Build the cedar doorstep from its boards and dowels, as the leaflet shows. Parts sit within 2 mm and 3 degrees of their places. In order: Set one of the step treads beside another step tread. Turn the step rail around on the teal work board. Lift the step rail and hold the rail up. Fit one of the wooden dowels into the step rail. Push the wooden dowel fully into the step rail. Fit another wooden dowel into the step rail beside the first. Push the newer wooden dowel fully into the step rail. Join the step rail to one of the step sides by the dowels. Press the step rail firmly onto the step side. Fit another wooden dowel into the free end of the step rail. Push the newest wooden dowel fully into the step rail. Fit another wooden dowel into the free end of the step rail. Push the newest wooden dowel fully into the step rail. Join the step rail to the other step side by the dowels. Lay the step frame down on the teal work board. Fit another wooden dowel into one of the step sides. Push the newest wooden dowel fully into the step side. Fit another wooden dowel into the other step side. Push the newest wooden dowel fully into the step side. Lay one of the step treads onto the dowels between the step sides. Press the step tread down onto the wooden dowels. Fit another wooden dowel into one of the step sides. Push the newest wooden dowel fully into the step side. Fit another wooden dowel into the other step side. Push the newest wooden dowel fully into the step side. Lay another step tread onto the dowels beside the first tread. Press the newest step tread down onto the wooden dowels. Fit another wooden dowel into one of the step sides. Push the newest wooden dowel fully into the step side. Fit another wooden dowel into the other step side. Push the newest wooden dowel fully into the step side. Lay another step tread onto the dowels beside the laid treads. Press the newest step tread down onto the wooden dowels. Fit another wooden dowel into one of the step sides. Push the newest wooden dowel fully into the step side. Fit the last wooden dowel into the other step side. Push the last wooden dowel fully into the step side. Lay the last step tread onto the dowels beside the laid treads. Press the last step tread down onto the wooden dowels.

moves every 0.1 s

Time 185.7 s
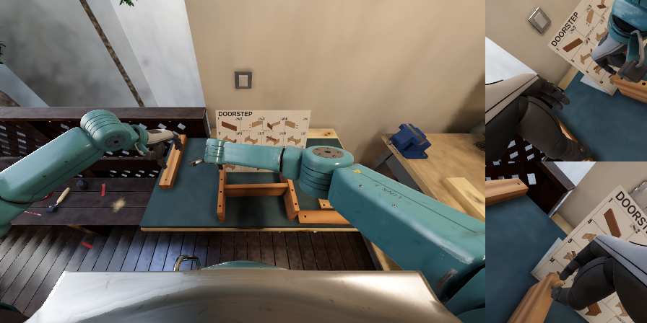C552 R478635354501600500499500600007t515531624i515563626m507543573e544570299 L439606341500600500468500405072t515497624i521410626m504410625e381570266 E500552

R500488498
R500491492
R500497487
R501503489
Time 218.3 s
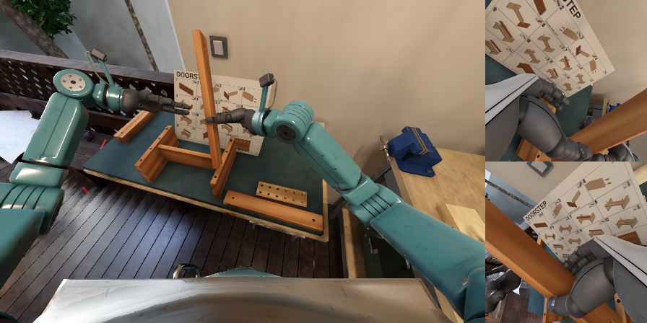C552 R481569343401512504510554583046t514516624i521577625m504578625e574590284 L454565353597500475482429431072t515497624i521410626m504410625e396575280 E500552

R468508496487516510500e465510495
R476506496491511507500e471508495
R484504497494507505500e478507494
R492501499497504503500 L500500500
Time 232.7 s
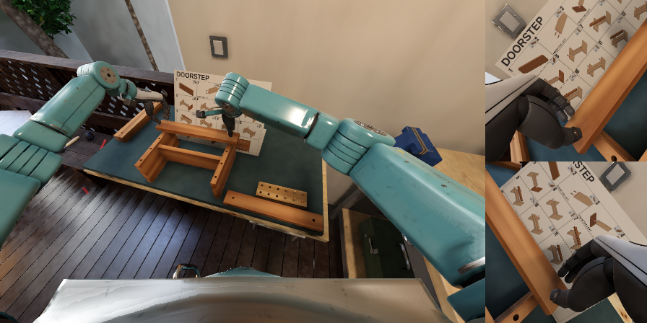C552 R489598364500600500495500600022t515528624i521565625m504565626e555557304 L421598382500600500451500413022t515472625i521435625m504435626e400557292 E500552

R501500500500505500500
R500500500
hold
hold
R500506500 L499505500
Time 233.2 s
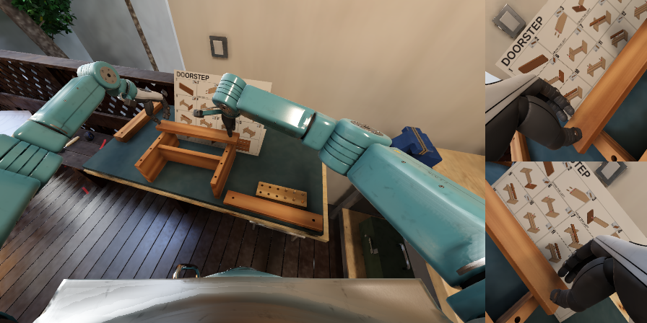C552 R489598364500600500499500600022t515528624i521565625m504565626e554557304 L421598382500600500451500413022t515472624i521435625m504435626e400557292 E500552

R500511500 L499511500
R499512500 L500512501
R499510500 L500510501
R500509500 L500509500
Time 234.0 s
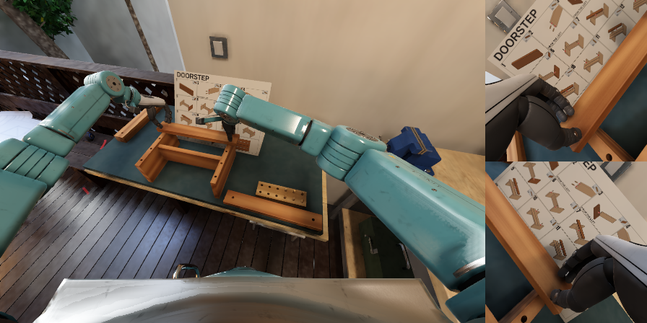C551 R489604365499600501499499600022t515528624i521565625m504565625e553561304 L421603383500600501451501413022t514472624i521435625m504435625e401560293 E500552

R500520500t500500501 L499519500m500499500
Rt501503500i500498500m500499500 L499519501
Rt501510498i499493498m500496499 L499519501t502500501
Rt502516495i499488497m500493498
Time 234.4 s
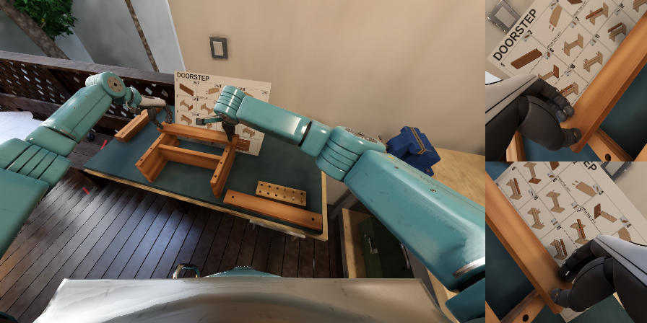C551 R489604366499600501499499600022t514529624i521566625m504566625e553561305 L421604384500600501451501413022t514472624i521435625m504435625e401560294 E500552

R501520502 Lt502494499i500504499m500502499
Rt503512497i500495498m500498499 Lt502489497i500508498m500505498
Rt502503500i500502501m500502501 Lt502487497i500509498
Rt500494503i500507503m500505503 Lt502489497
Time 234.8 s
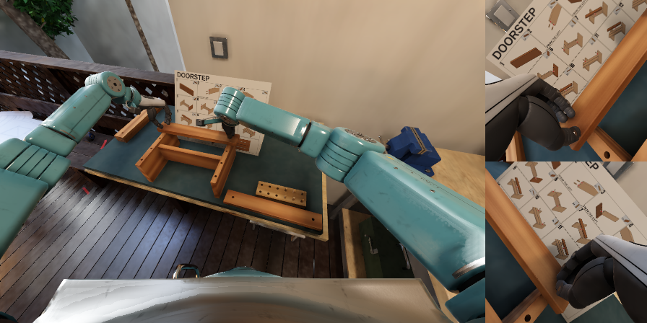C551 R489605366499600501499499600000t515542620i521554621m504558622e553562305 L420604383500600500451500413014t514469623i521441624m504438624e401560294 E500552

R502518502t500492503i500507503m500506503 Lt501503502i500494502m500496502
R502520502t500490504i500508503 Lt501505502i500492502
R502521502t500489504i501509503
Rt500488504 Lt502504502i500495501
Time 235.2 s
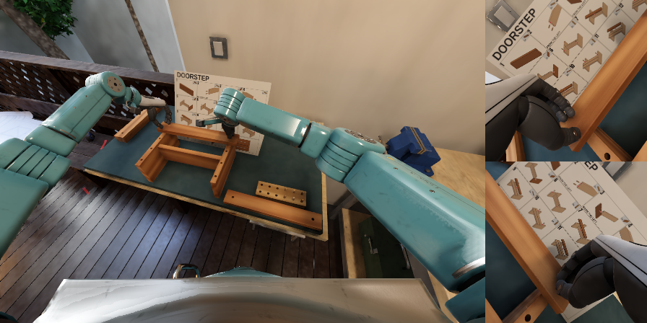C551 R488605366498600502499498600000t515543620i521554622m504558622e553562305 L421604384500600500451500413019t514471624i521437625m504436625e401560294 E500552

R499503505499500500500 L499504504t502504502i500496501
Rm500506503 Li500496501
Lt502504501
L499505499i500499500
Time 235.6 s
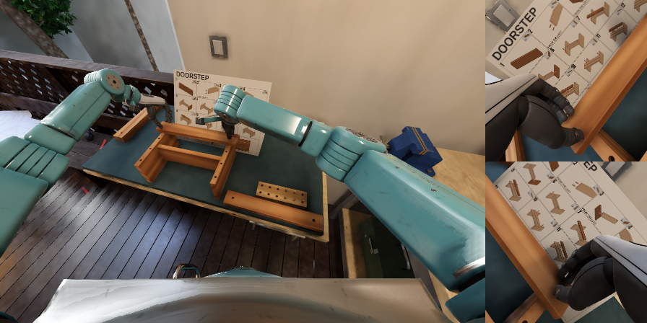C551 R488604365498600501499499600012t515535622i521562624m504563624e553561303 L421603383500600499451499413025t516474625i521433626m504434625e401559293 E500552

Lt501500500i500501500
R500509499i500502501m500502501 Li500502500
R502521497499500498500
R503530496t500495502 Lt501500500
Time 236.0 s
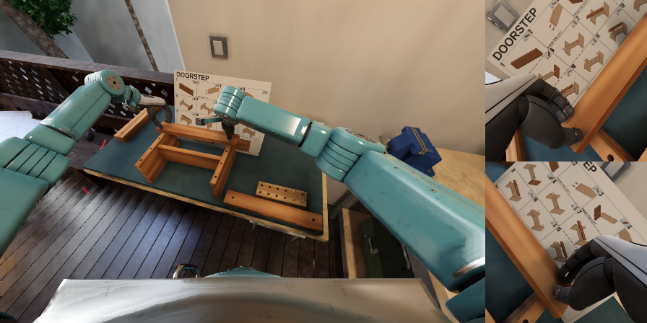C551 R488604366498600502499498600014t515535622i521563624m504563624e553562304 L421603383500600500451500413024t516473625i521434626m504434626e401560293 E500552

R503531496497501497500 Lt500501500
Rt500495502 Lt500501500
R499503504500500500500t500496501i500499500 L499503504t500501500
hold
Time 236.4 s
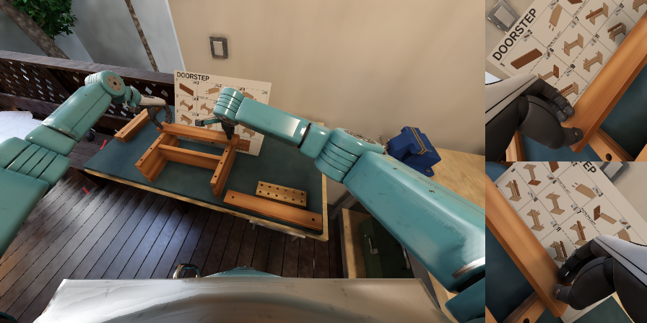C551 R488604366499600503499497600014t515536622i521564625m504565625e553562304 L421603384500600500451500413023t516473625i521435626m504434626e401560294 E500552

Rt500496501 Lt499499500
Rm500499500 Lt498497499
hold
R501500500499500500500i500501500 L500500501t498502499i500496499m500496500
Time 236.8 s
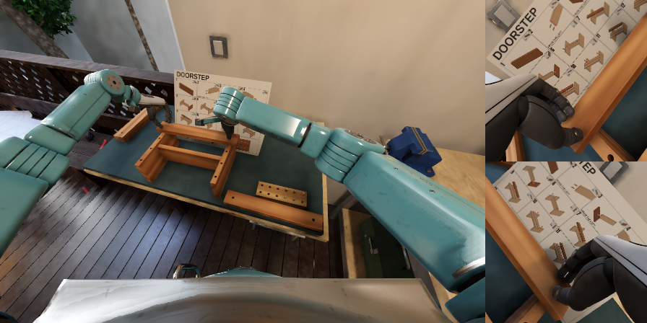C551 R488604366498600504499496600016t515533623i521563625m504565625e553562303 L421603383500600500451500413023t516473625i521435626m504434626e402559293 E500552

R502490499498500499500t500495501i500504500m500503500 L499492500t499507500i500491499m500493500
R503480498498500499500t500490501i500507500m500506500 L499482500
R502476497498500499500t500490501i500508501m500507500 L500472500t500504500i500496500
R502481497498500499500m500505500 L500471500
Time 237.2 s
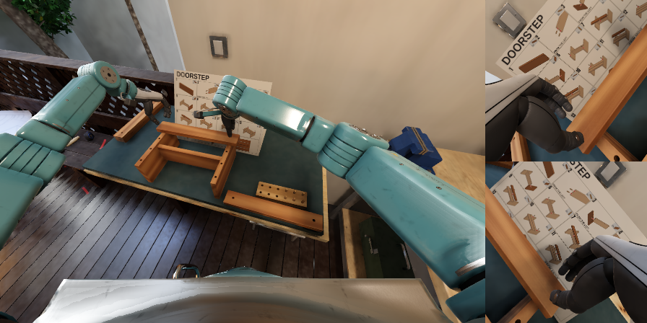C552 R489598365499600501499499600026t515527624i521568625m504568625e554559304 L421598383500600500451500413035t514478624i521427625m504428626e401557293 E500552

R501490499 L500477500
L500486500
L500493500
hold
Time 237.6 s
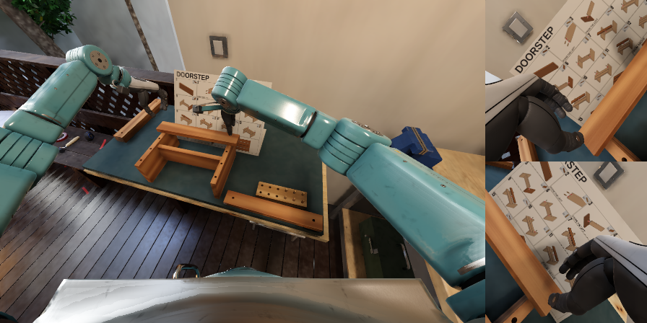C552 R489594365500600500499500600035t515522624i521572626m504572625e553557304 L421589383500600500451500413036t515478624i521427625m504428626e400554294 E500552

hold
hold
Rt500497501i499504501m500498499
Rt500488502i498514502m500485490
Rt500477501i496525500m501473471
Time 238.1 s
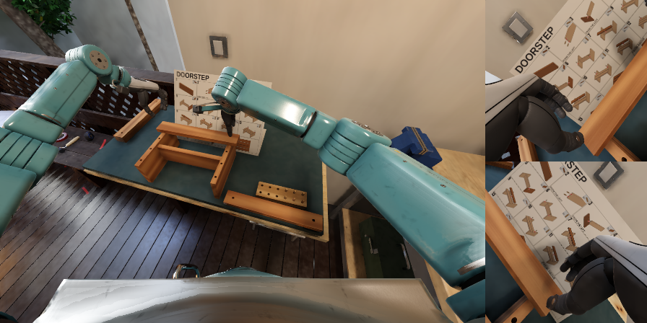C552 R489594365500600500499500600042t515515626i520581627m504563619e553557304 L421589383500600500451500413036t515478624i521427625m504428626e400554294 E500552

Rt501472498i495527497m501476459
Rt501477497i496520496m502487464
hold
Rm501498492
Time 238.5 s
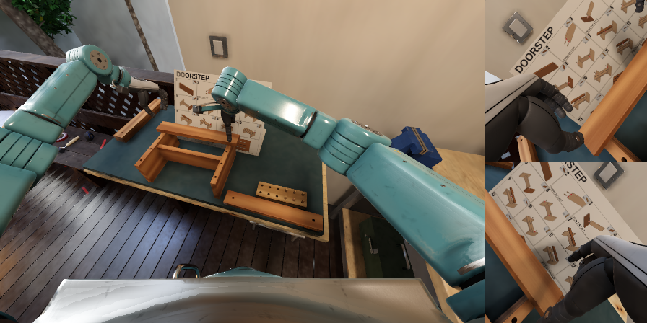C552 R489594365500600500499500600071t515488623i516605624m506543578e553557304 L421589383500600500451500413036t515478624i521427625m504428626e400554294 E500552

Rm500500495
hold
B500502499
B500510495
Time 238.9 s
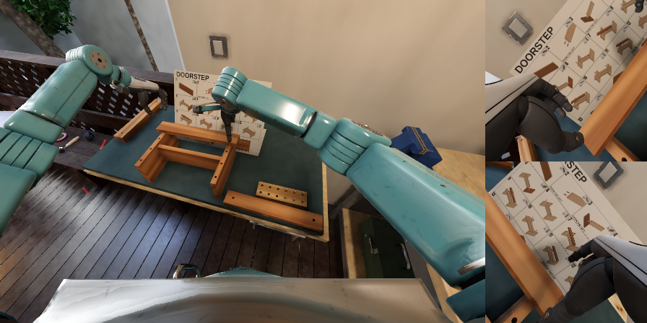C552 R489594365500600500499500600072t515488623i516605624m506544575e553557304 L420589383500600500451500413036t515478624i521427625m504428626e400554294 E500552

B499521489
B499532484
B499542479
B499551474
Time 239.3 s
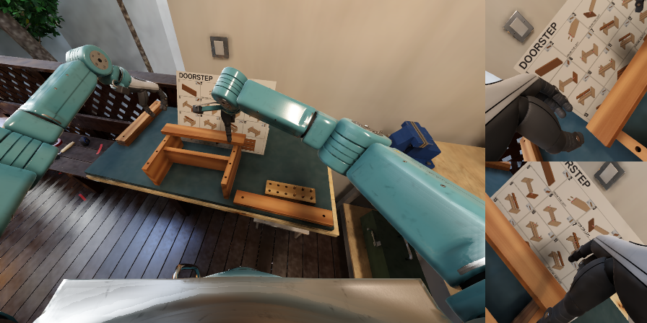C551 R489594365500600500499500600072t515488623i516605624m506544574e553557304 L420589383500600500451500413036t515478624i521427625m504428626e400554294 E500552

B499558471
B500562469
B500564468
B500564467
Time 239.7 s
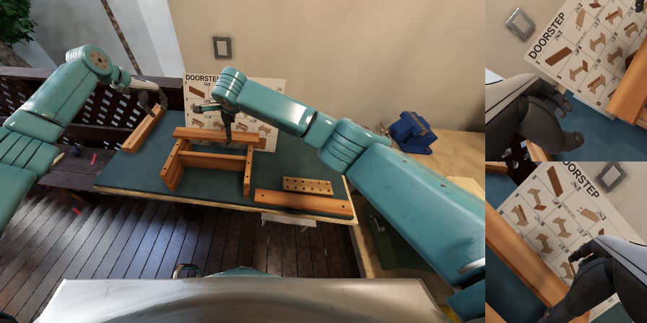C552 R489594365500600500499500600072t515488623i516605624m506544574e556557305 L421589383500600500451500413036t515478624i521427625m504428626e403554293 E500552

B500562468
R500500500 B499558470
B499552473
B499545477
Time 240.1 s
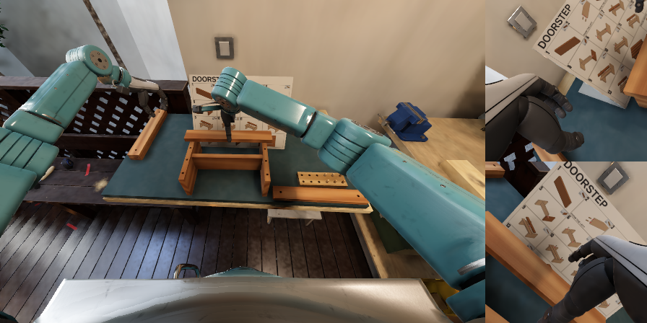C551 R489594365500600500499500600072t515488623i516605624m506544574e556557305 L421589383500600500451500413036t515478624i521427625m504428626e403554293 E500552

B500536482
B500525488
B500513493
hold
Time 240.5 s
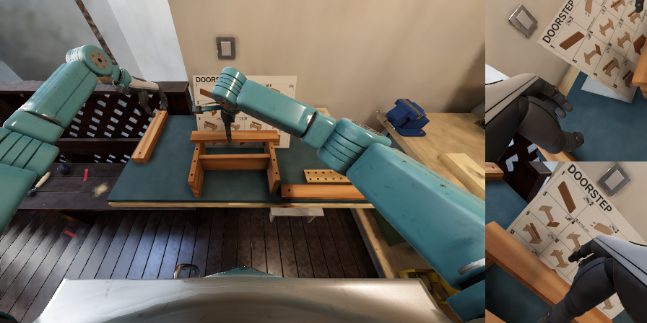C552 R490595364500600500499500600072t515488623i516605624m506544574e554557304 L421589383500600500451500413036t515478624i521427625m504428626e401554294 E500552

hold
hold
hold
hold
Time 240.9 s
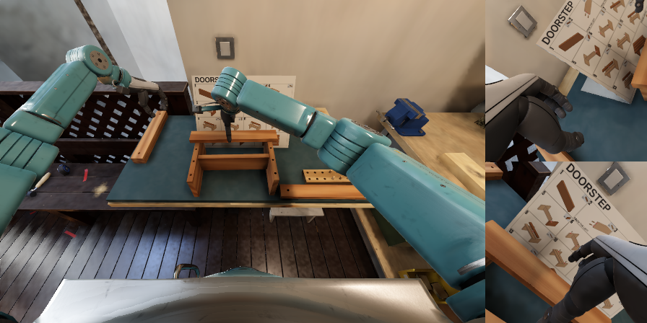C552 R489594365500600500499500600072t515488623i516605624m506544574e553557304 L421589383500600500451500413036t515478624i521427625m504428626e400554294 E500552

hold
hold
hold
hold
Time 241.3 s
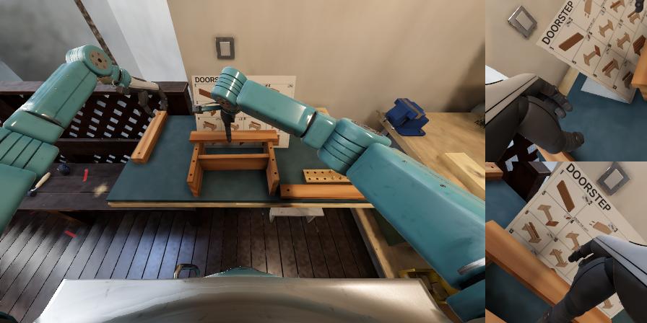C552 R489594365500600500499500600072t515488623i516605624m506544574e553557304 L421589383500600500451500413036t515478624i521427625m504428626e400554294 E500552

R510500497500497500500t500505501i500489502 L499496491500498500500t501506500i500495500m500495499
R522500493500494500500t500510502i500484502 L498490480500496500500t501511500i500489500m500489499
R536500489500491500500t500513501i500484501 L496484467500494500500t500516500i500485500m500484500
R545500486500488500500t500513500i500488500 L495479458500492500500t500514500i500487500m500487500
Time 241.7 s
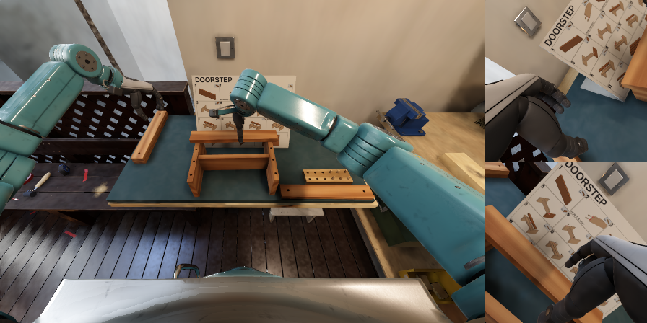C552 R498594362500600500491500600056t516497625i516591626m506544574e565560304 L420585375500600500456500410055t515488624i521417625m504418625e392555287 E500552

R554500484500485500500t499510500i499489500 L495478454500491500500t500509500
R559500482499484500500t499511500i499488500e568502481 L496480457500492500500m500497500
R561500482499483500500t500512500i500488500 L496484467499494500500
R561500482499483500500t500510500i500488500 L497490478499496499500
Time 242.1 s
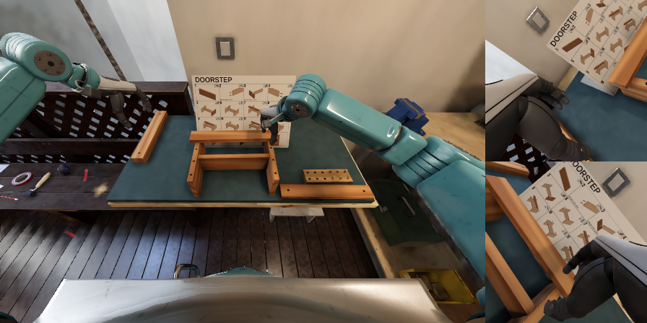C551 R525594353500600500465500594032t515513625i515575626m506544574e592562296 L418576357500600500467500406072t515497624i521410625m504410625e380554274 E500552

R561500482499483500500t500510500i500487500 L499495489
R561500482499484500500t500509500i500489500 L500499496499499500500
R561500482500484500500t500510500i500494500
R561501482500483500500t500511500i500497500
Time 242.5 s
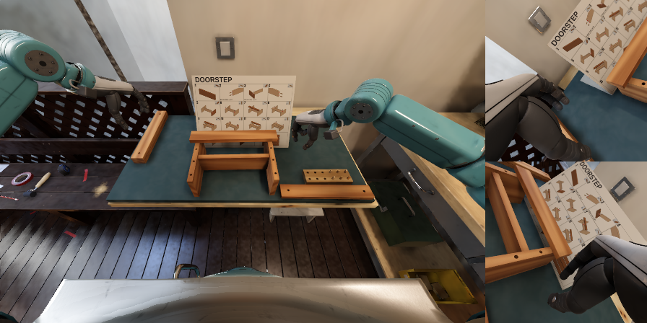C552 R548594346500600500446500584017t515522625i515564626m506543574e615559279 L418576355500600500468500405072t515497624i521410625m504410625e378553272 E500552

R560501482499483500500t500502499i500495499
R559502483499484500500t501510497i502487496m500500498
R554511484500486500500t500504500i500500499m500501500
R546522486500489500500t501509498i501495498m500500499
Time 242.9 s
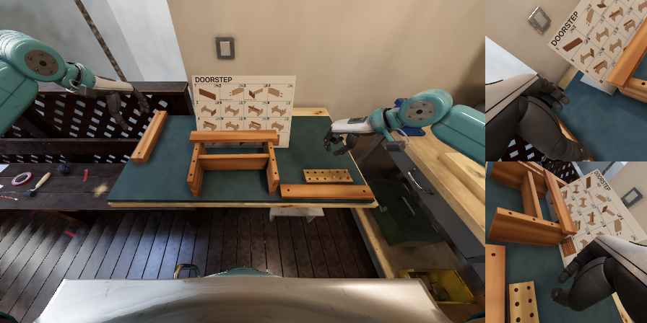C552 R576598338499600501427499568004t515532624i516557624m506544574e628553262 L417576355500600500468500405072t515497624i521410625m504410625e378553272 E500552

R536537489499493500500t501515496i502489496m500500497
R528548492499496499500t499499501i499505502m500500501e504503488
R521551494t500501500i500502501m500500501
R516546495t499493503i498510503
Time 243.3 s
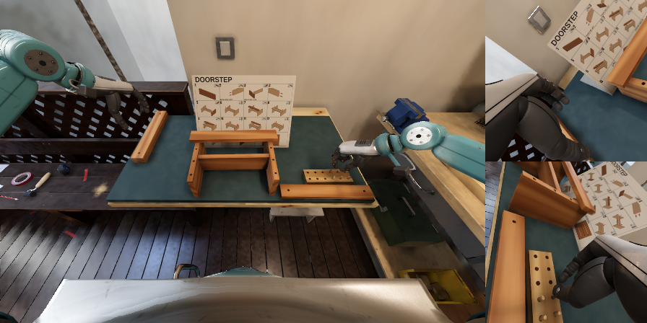C552 R587617335500600499423500564000t515536623i516557624m506544574e630554256 L417576355500600500468500405072t515497624i521410625m504410625e379553272 E500552

R511535496m500500501
R507523498t500496501i499505501
R503512499t500498500
hold
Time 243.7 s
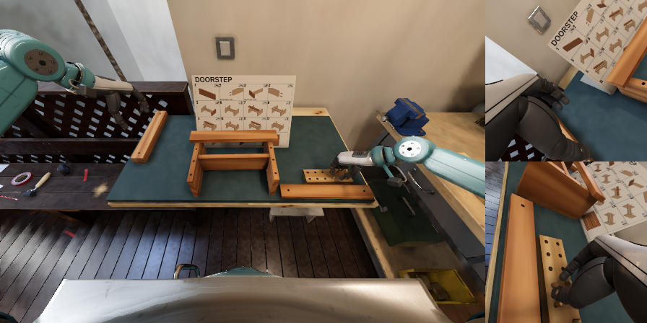C552 R590626334500600500423500564006t515532624i515562625m506544575e630558255 L417576355500600500468500405072t515497624i521410625m504410625e379553272 E500552

R500500500
hold
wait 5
R498503502501500500500
R496507503
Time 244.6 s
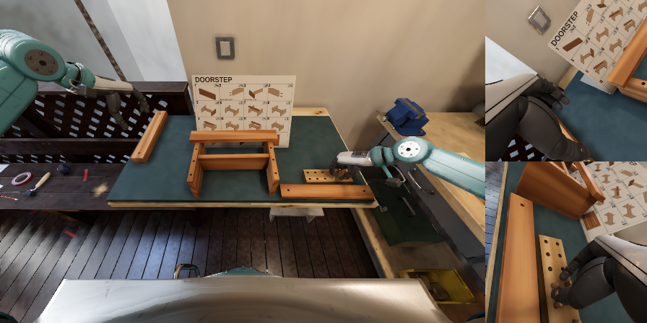C552 R589626334500600500423500564007t515531624i515562625m506544575e629558255 L417576355500600500468500405072t515497624i521410625m504410625e379553273 E500552

R496510502
R499509501
R500506500
hold
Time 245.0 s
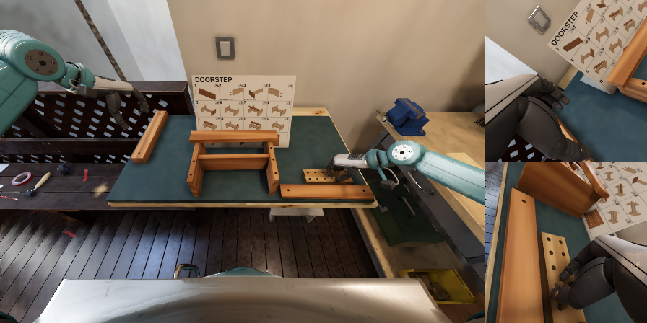C552 R588630335500600500423500564007t515531624i515562625m506544575e628560256 L417576355500600500468500405072t515497624i521410625m504410625e379553272 E500552

R500500500
Rt500503500i500498500
Rt500505500i500496500
Rt500505500
Rt500505500i501495500
Rt500504500i501495500
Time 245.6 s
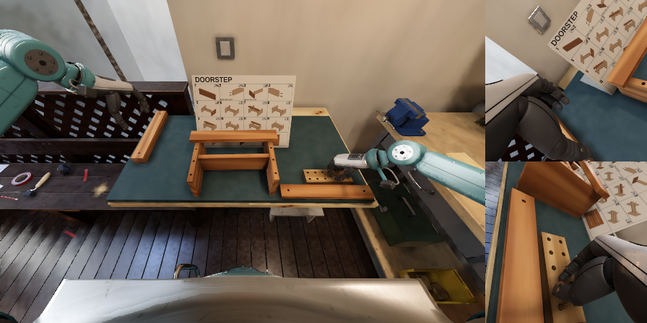C552 R589629335500600500423500564000t515536624i516558625m506544575e628560256 L417576355500600500468500405072t515497624i521410625m504410625e379553272 E500552

Rt500504500
Rt500503499i500497499m500500499
Rt501507497i501494497m500500497
hold
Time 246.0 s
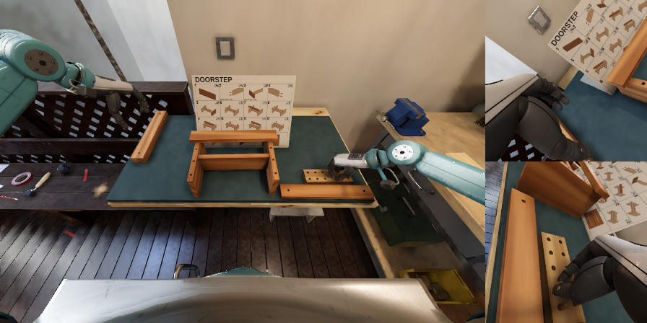C552 R589629335500600500423500564000t515537625i516556626m506544574e628560256 L417576355500600500468500405072t515497624i521410625m504410625e379553272 E500552

Rt501508498i501492498m500500497
Rm500500497
Rm500500497
Rm500500497
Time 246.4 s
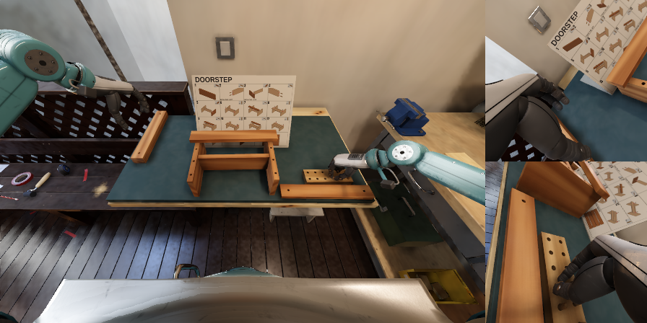C552 R589629335500600500423500564000t515538625i516556626m506544570e628560256 L417576355500600500468500405072t515497624i521410625m504410625e379553272 E500552

hold
R500496500m500500497
R500492500
R500490500
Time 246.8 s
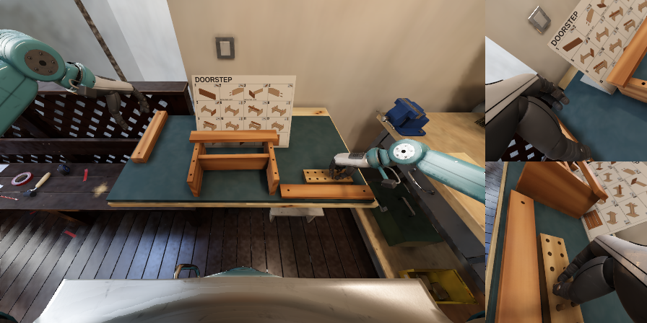C552 R588628335500600501423500564000t515538625i516556626m506544567e629559256 L417576355500600500468500405072t515497624i521410625m504410625e379553272 E500552

R500490500m500500497
R500488500
R499484500
R494478501
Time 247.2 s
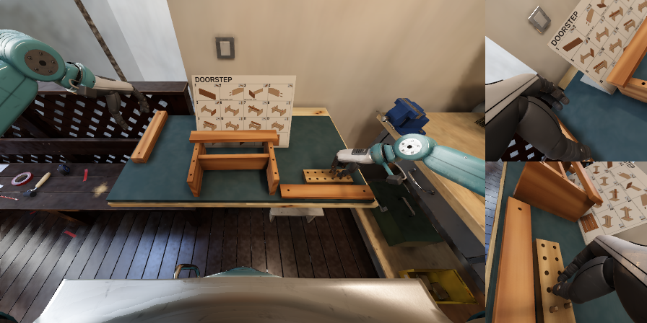C552 R588623335500600500423500564000t515538625i516556626m506544564e630557255 L417576355500600500468500405072t515497624i521410625m504410625e379553272 E500552

R486472503
R473468505
R460465506500500501500
R453461507
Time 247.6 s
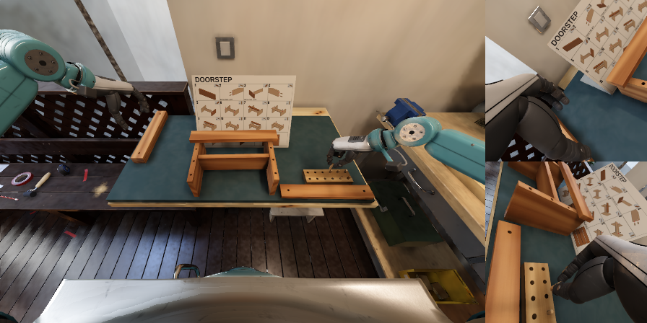C552 R577609337500600501423500564000t515538625i516556626m506544564e629555259 L417576355500600500468500405072t515497624i521410625m504410625e378553273 E500552

R450460508
R447464509e482499534
R443472510
R439483510
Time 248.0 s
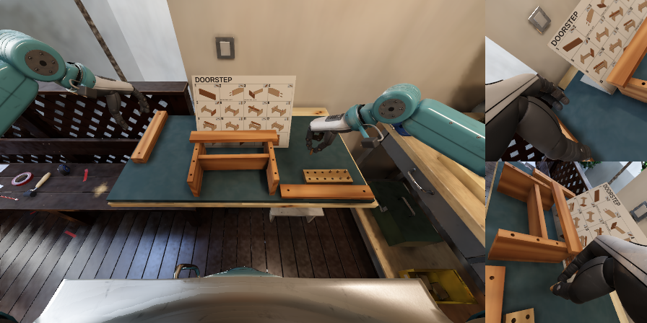C552 R555594341500600501423499564000t515538625i516556626m506544564e621556273 L417576355500600500468500405072t515497624i521410625m504410625e379553273 E500552

R437494510
R436500511
R435503511
R435504510501500500500
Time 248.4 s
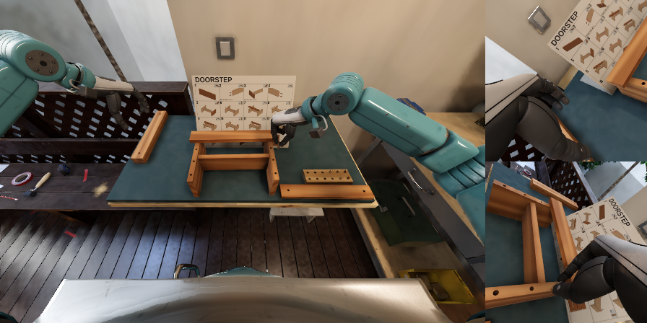C552 R527593345500600500423500564000t515538625i516556626m506544564e604560290 L417576355500600500468500405072t515497624i521410625m504410625e379553272 E500552

R436504510
R436503510e448499525
R436504510
R435504511
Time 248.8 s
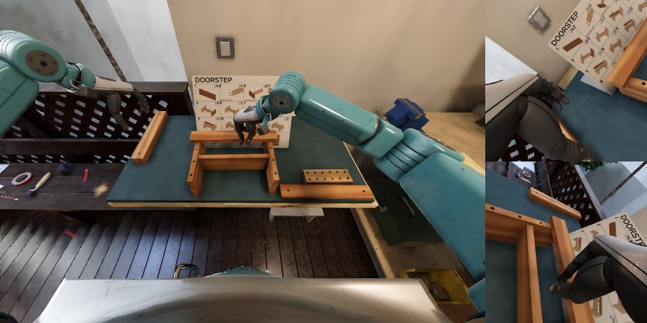C552 R499595350500600501423500564000t515538625i516556626m506544564e581560301 L417576355500600500468500405072t515497624i521410625m504410625e379553272 E500552

R435504511
R437504510
R439504510e439486504
R448505508e448480501
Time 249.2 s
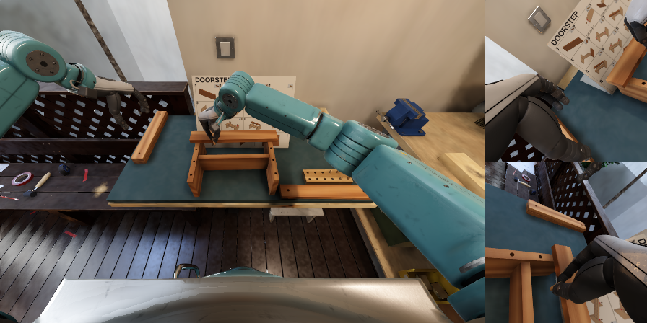C552 R475596353500600500423500564000t515538625i516556626m506544564e554557304 L417576355500600500468500405072t515497624i521410625m504410625e379553272 E500552

R459506507e458480498
R474510506e471487497
R486513504e483494497
R495509502
